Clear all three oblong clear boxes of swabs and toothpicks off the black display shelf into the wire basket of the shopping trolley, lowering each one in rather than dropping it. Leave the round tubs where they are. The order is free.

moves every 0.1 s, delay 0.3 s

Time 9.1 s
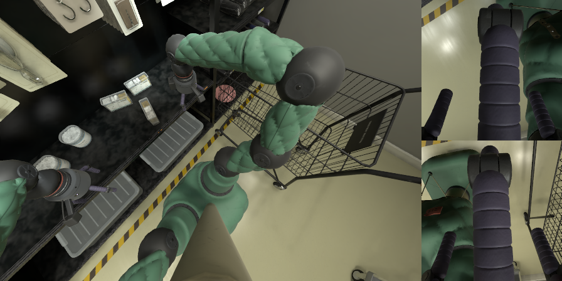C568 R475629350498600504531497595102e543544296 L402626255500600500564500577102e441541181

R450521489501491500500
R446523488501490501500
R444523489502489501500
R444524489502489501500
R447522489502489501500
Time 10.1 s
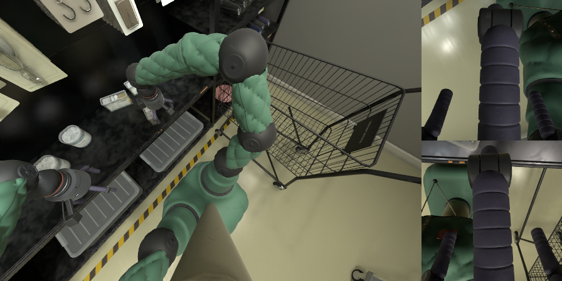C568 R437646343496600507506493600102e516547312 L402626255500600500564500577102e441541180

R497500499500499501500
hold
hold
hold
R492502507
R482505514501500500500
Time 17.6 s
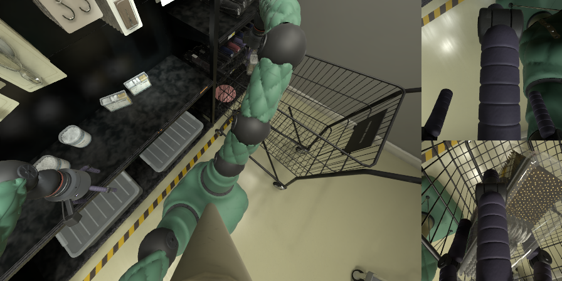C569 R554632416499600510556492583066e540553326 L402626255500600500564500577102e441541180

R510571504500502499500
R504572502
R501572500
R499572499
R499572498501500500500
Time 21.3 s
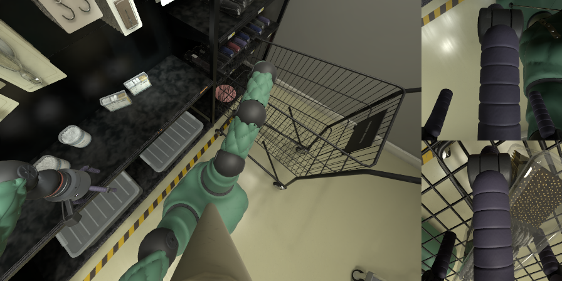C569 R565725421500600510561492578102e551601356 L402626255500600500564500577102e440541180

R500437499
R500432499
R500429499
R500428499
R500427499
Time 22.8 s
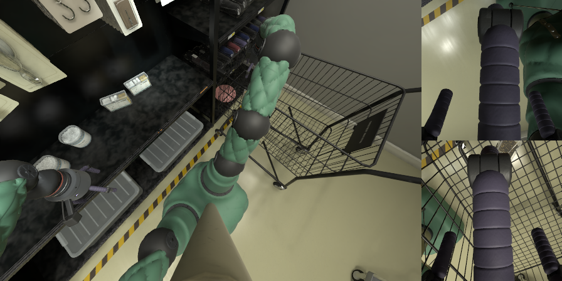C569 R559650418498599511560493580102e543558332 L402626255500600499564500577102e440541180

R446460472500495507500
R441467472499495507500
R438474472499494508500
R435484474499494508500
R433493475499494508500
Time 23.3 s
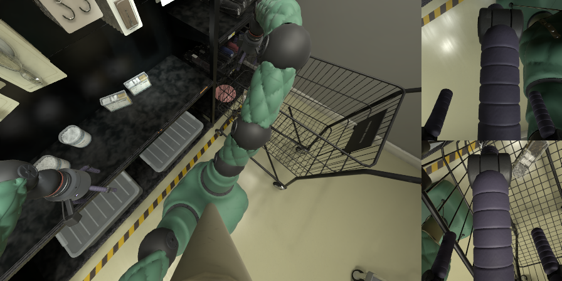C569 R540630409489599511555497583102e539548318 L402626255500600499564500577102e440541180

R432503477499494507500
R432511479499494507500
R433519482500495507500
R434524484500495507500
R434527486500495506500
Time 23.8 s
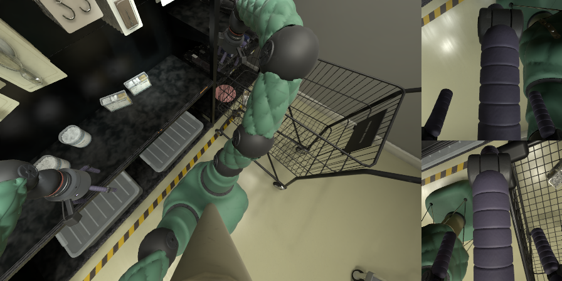C568 R514623399479597509548503588102e537544309 L402626255500600499564500577102e441541180

R433528487499495506500
R433528488499495506500
R433526489500496506500
R432525490500496506500
R431522491500496506500
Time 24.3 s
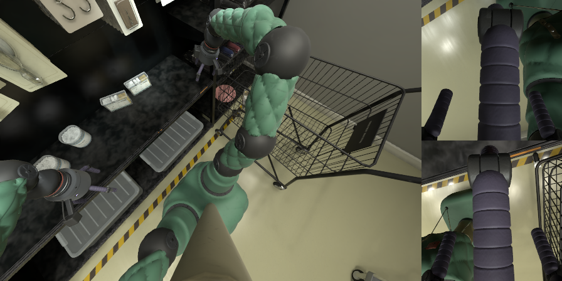C569 R486633392471595506541507591102e534545312 L402626255500600500564500577102e441541180

R430521493500497506500
R430519495501497505500
R429517497501497505500
R429516498501497505500
R428514499501498505500
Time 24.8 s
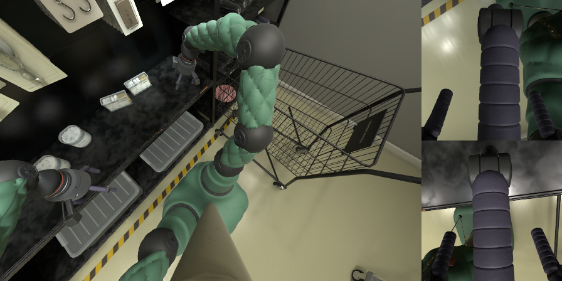C569 R458643389464593504535510593102e526550321 L402626255500600500564500577102e441541180

R428512500502498505500
R431510501502498505500
R436509501
R445508501501499504500
R456506501501499503500
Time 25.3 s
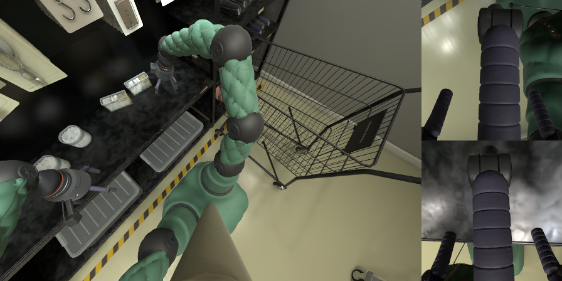C569 R429650388458591503531511594102e511556331 L402626255500600500564500577102e441541180

R472504501
hold
hold
R499499499
hold
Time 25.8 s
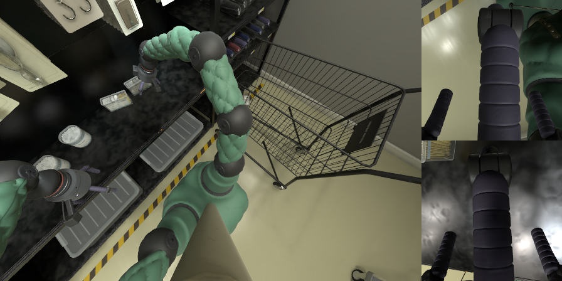C569 R408653389455589503529511595102e498563336 L402626255500600500564500577102e441541180

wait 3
R501499500
hold
hold
R493503508500499501500
R484507517500499502500
R474512526500499502500
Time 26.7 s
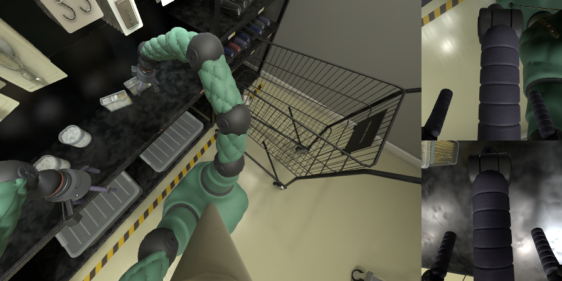C569 R407653389454589504529511595102e497563336 L402626255500600500564500577102e441541180

R469515532499499502500
R466516534499499502500
R467518533497499501500
R475519525494499497500
R484519516491499493500
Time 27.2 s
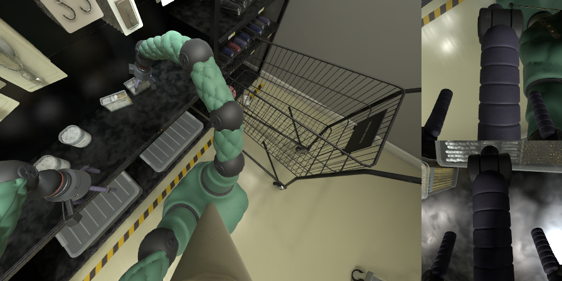C569 R398658398452588502527513595102e490570342 L402626255500600500564500577102e441541180

R493517507490500490500
R498515502490500490500
R500511500492500491500
R501508499494500493500
R501504499496500496500
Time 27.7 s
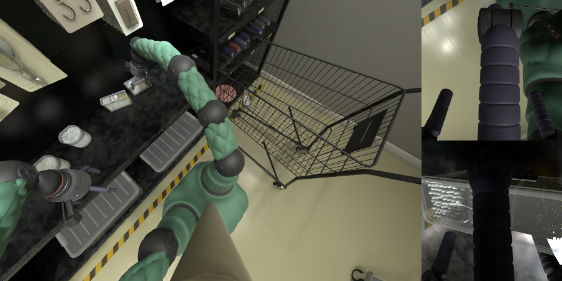C569 R390666406459591492527521594102e476589350 L402626254500600500564500577102e441541180

hold
hold
R501498499500500500460
R501498499500500500460
R501498499500500500460
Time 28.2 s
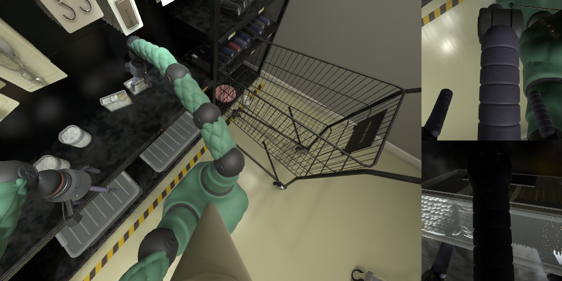C569 R390669407466593485529526592102e469599352 L402626254500600500564500577102e441541180

hold
R500499499500500500464
hold
hold
hold
R501499499
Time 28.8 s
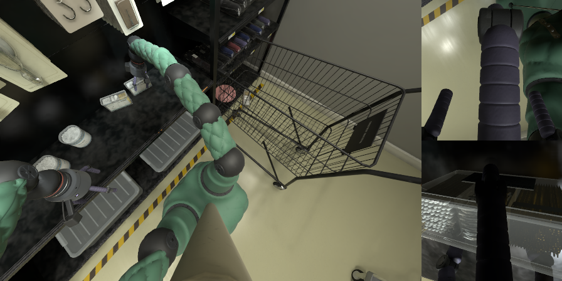C569 R390669407466593485529526592066e469600352 L402626255500600500564500577102e441541180

R501499499500500500490
R501498499
R502490498
R504481496
R510475489
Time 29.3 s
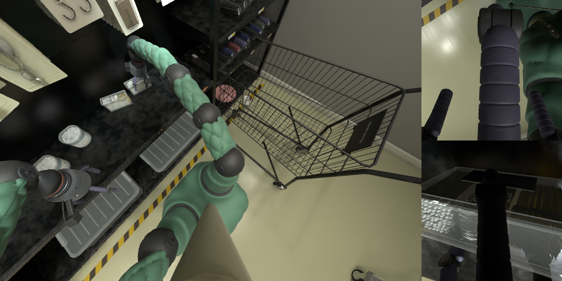C569 R390669407466593484529526592065e469600352 L402626255500600500564500577102e441541180

R516475483
R515483485
R509490491
hold
hold
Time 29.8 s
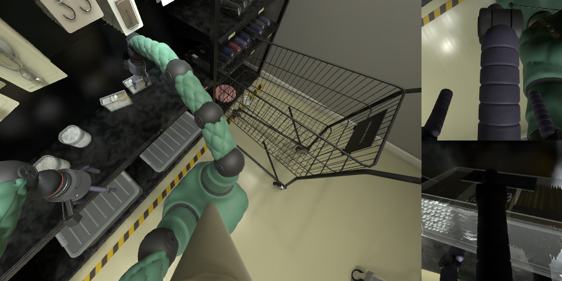C569 R392663404466593484529526592065e473592351 L402626254500600500564500577102e442541180

hold
hold
hold
hold
R511497490500500499500
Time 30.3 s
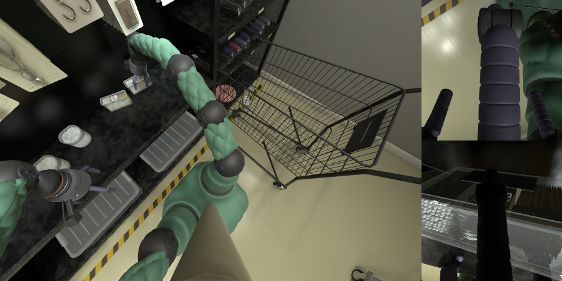C569 R394661402466593484529526592065e475588350 L402626255500600500564500577102e441541180

R522495479499500499500
R537492470498501498500
R549489466497502497500
R558486469497503497500
R564482475497504497500
R567477486497506497500
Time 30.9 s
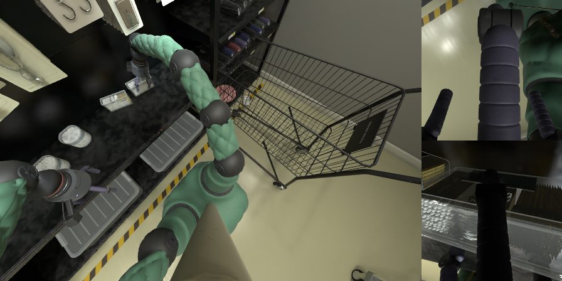C569 R400661397467593484530526592065e481581347 L402626254500600500564500577102e441541180

R568474494497507497500
R568472502498508498500
R568471505498508498500
R568470507498509499500
R567469507499511499500
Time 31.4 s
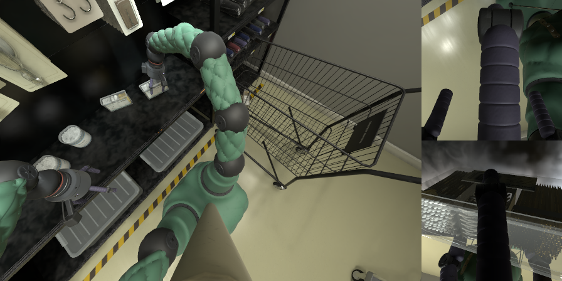C569 R425654388469594483537529588065e500564340 L402626255500600500564500577102e441541180

R567469507499512499500
R567468506500514499500
R567467506500515499500
R566466506500516499500
R565465506500518500500
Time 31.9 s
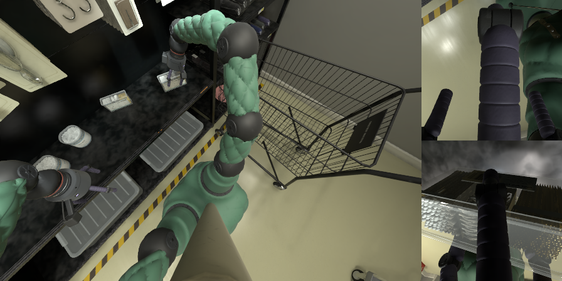C569 R453642390468593485549530582065e518555331 L402626255500600500564500577102e441541180

R565465505501519500500
R565465505501520500500
R566466505501520500500
R567470506501521500500
R569476507501520500500
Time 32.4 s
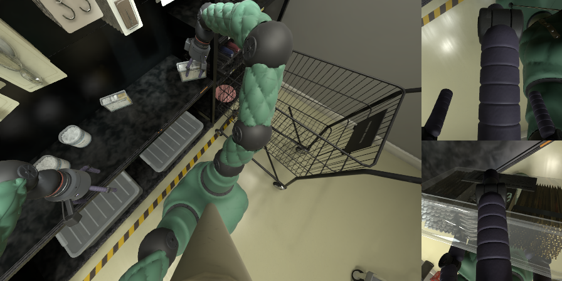C569 R480629393465593493567530568065e531547318 L402626255500600500564500577102e441541180

R571483508501520500500
R572490509501519500500
R572498510501518500500
R571505511501517499500
R570513512500516499500
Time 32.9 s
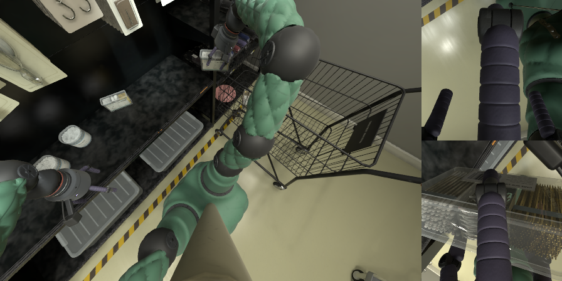C569 R508618396464593505584530546065e537543308 L402626255500600500564500577102e441541180

R569519513500514499500
R567525513500513499500
R567528513501513499500
R566529513501513499500
R566529513501513500500
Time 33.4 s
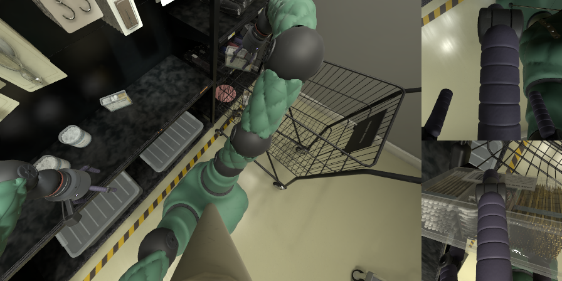C569 R537621401466593514592530525065e539544309 L402626255500600500564500577102e441541180

R565529513500513500500
R564531512500512500500
R562534512500512499500
R560538512501511499500
R555544511501511499500
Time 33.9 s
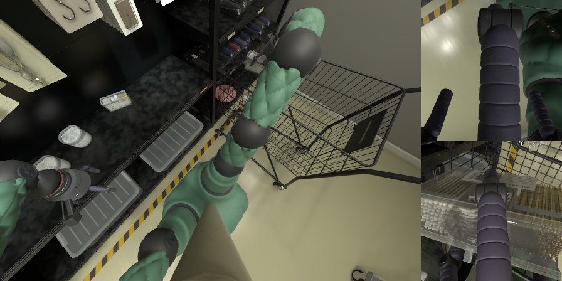C569 R564634406469593520595530507065e546551319 L402626255500600500564500577102e440541180

R550550510501510499500
R542557508500508499500
R534562507500507499500
R525566505500505500500
R518569503
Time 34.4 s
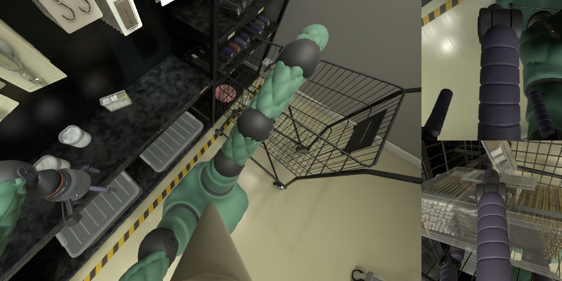C569 R588651411473593525595530492065e557564329 L402626255500600500564500577102e440541180

R510571501501502500500
R504572501
R501572500
R499571500
R499567499
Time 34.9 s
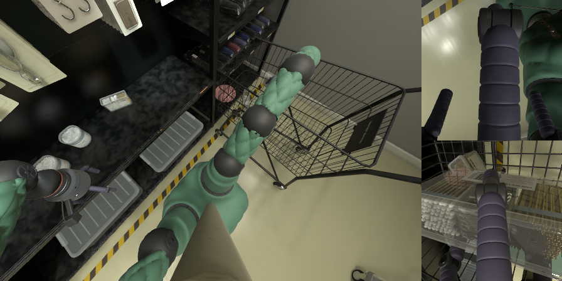C569 R599678413474593526594530485065e566580338 L401626255500600500564500577102e440541180

R499562499
R499551499
R499541499
R500532499
R500527499
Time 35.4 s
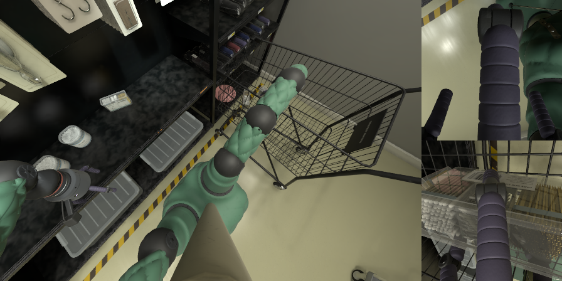C569 R600707414474593527594530485065e571597343 L401626255500600500564500577102e440541180

R500522499
R500517499
R500510499
hold
hold
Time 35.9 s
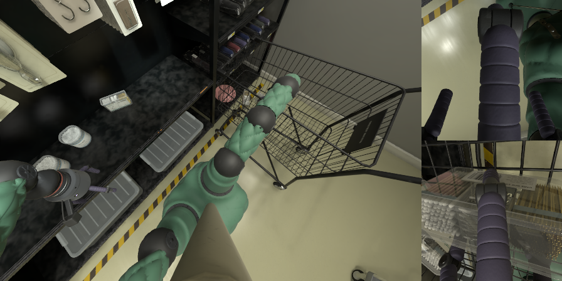C569 R600722414475593527594530485065e573609346 L401626255500600500564500577102e440541180

hold
R499504498499500499536
hold
hold
hold
hold
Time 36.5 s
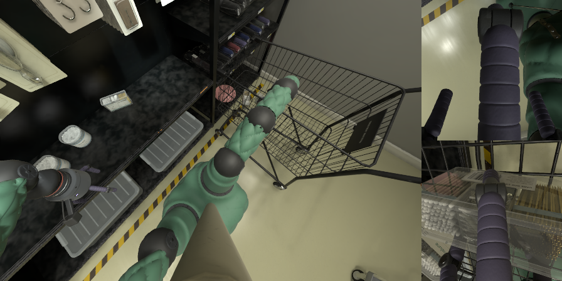C568 R600724414474593527594531485065e574611346 L402626255500600500564500577102e440541181

hold
hold
hold
hold
hold
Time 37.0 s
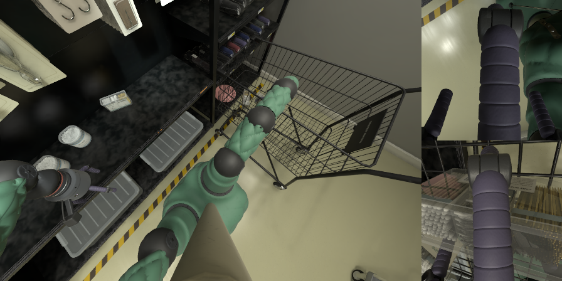C569 R600726414475593527594530485102e574611346 L401626255500600500564500577102e440541180

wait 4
R500484499
R499470499
R500454499
R499445499
R500438499
R500432499
R500429499
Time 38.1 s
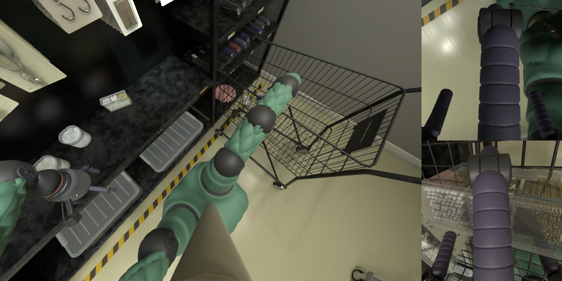C569 R599718413475593527594530485102e573605345 L401626255500600499564500577102e440541180

R498427499
R494428498500499500500
R487429497500498500500
R477433495500496499500
R468436494500494499500
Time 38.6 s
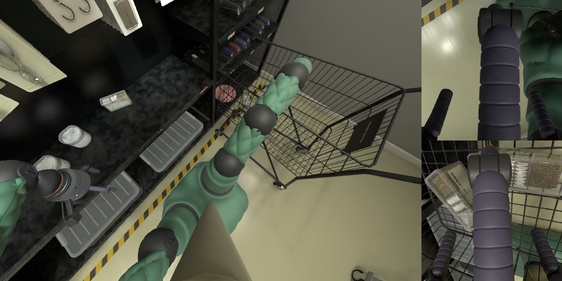C569 R599691414475593527594529485102e568587340 L401626255500600499564500577102e440541180

R458443492500493498500
R451449491500492498500
R445455490501491498500
R442458489501490498500
R441460489501490498500
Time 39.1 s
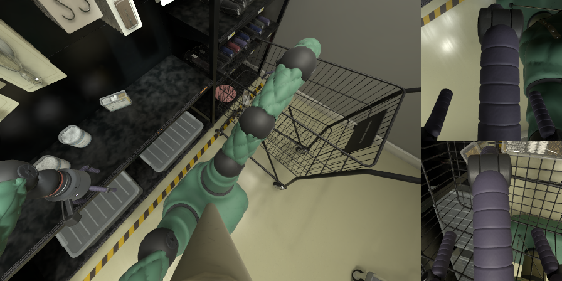C569 R590664412476593526596528490102e559568332 L401626255500600499564500577102e440541180

R441461489500490497500
R441461489500490497500
R440461489500490497500
R440460489501490498500
R440461489501490498500
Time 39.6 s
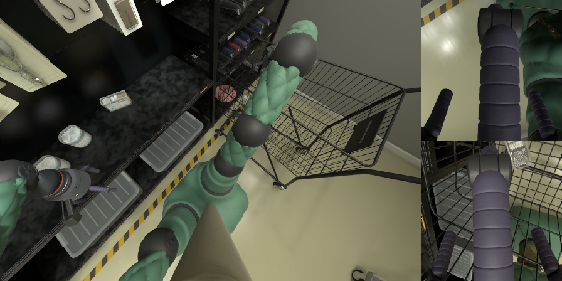C569 R566647408476594524597524503102e547554322 L402626255500600499564500577102e440541180

R440462487501490498500
R439465485500490498500
R438469482500490497500
R437474478500490497500
R437481474500489497500
